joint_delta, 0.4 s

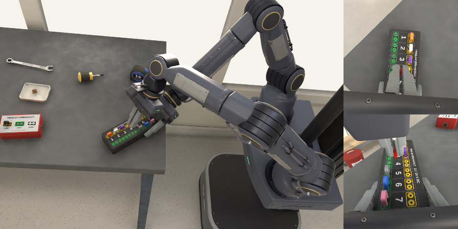R joints -31 41 -18 106 142 25 19, 595 28 19, 71 55 -43, 61 -79 0, 70. L joints -19 50 19 61 122 -79 82, 623 55 73, 36 27 -89, 61 -79 0, 4. Torso joints 372. Camera 599 616 914, -10 -58 -81, -99 0 12

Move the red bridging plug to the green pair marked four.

R499508495502509512494490 L512475493548505522511496
